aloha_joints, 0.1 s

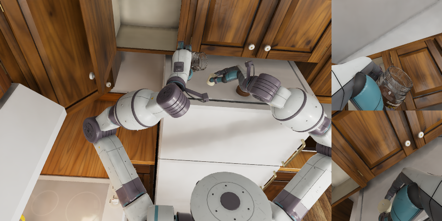R joints 143 45 -73 110 -94 79 -53, 590 -23 776, 35 79 -51, 87 -47 -13, 18, tips 21 30 153, 23 82 155, 8 56 79. L joints 126 36 -37 118 44 -101 63, 536 120 879, 81 -24 -53, -57 -15 -81, 67, tips 22 -15 153, 30 -101 155, 6 -104 155. Torso joints 528. Camera -206 219 1387, 68 -3 -73, 3 -100 7
[2.193, 0.634, -0.645, 2.063, 0.774, -1.758, 1.107, 0.56, 0.022, -0.015, 0.153, 0.030, -0.101, 0.155, 0.006, -0.104, 0.155, 2.501, 0.782, -1.270, 1.918, -1.644, 1.375, -0.932, 0.15, 0.021, 0.030, 0.153, 0.023, 0.082, 0.155, 0.008, 0.056, 0.079, 0.528]

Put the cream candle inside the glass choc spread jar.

[2.192, 0.635, -0.644, 2.062, 0.776, -1.758, 1.106, 0.44, 0.025, -0.052, 0.145, 0.029, -0.079, 0.152, 0.007, -0.091, 0.152, 2.561, 0.818, -1.223, 1.988, -1.653, 1.415, -0.643, 0.02, 0.023, 0.049, 0.148, 0.026, 0.064, 0.150, 0.008, 0.056, 0.079, 0.528]
